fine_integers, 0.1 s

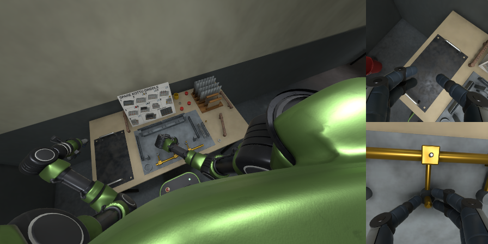R 393 -60 48, 0 6 -100, -14 99 6, 17, tips 0 -18 146, 12 16 146, -12 17 147. L 482 414 356, 32 30 -90, 57 -82 -7, 30, tips 0 24 146, 12 -23 147, -12 -23 147. Base. Camera 94 -24 1003, 44 -19 -88, -39 -92 0
39277,-6027,4754,2140,-31326,-971,1676,0,-1756,14577,1152,1589,14610,-1151,1671,14664,48197,41425,35579,-27565,-8486,-6002,2994,0,2379,14554,1151,-2325,14671,-1152,-2325,14671,0,0,0

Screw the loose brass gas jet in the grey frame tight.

39353,-6279,4784,10634,-29574,-54,1464,0,-1446,14574,1152,1393,14658,-1151,1407,14659,48134,41434,35601,-27556,-8477,-5998,3002,0,2393,14516,1151,-2334,14618,-1152,-2334,14618,1,-3,1
